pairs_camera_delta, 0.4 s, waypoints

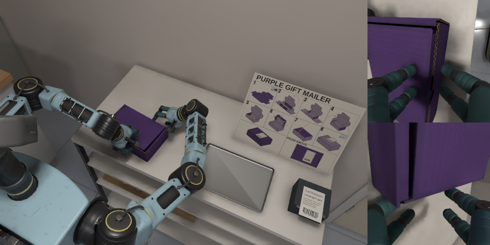R -98 -5 1236, -67 19 72, -61 -70 -39, 44, tips 19 -30 131, 19 30 132, -19 30 131, -19 -29 131. L -215 76 1122, 16 28 95, -45 87 -18, 33, tips 19 24 131, 19 -24 131, -19 -25 131, -19 24 131. Base. Camera 1029, 3 -60 -80

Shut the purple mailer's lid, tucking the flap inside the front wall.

R: position x=-1 y=+0 z=+0 rotation rx=+0.2 ry=+0.0 rz=+0.0 grip=-1 thumb thumb_x=+0 thumb_y=+0 thumb_z=+0 index index_x=+0 index_y=+1 index_z=+0 middle middle_x=+0 middle_y=+0 middle_z=+0 ring ring_x=+0 ring_y=+0 ring_z=+0 | L: position x=-2 y=+8 z=+7 rotation rx=-3.1 ry=-1.7 rz=+1.2 grip=-1 thumb thumb_x=+0 thumb_y=+0 thumb_z=+0 index index_x=+0 index_y=+1 index_z=+1 middle middle_x=+0 middle_y=+2 middle_z=+0 ring ring_x=+0 ring_y=+0 ring_z=+0 | base forward=+0 left=+1 turn_left=+0.0
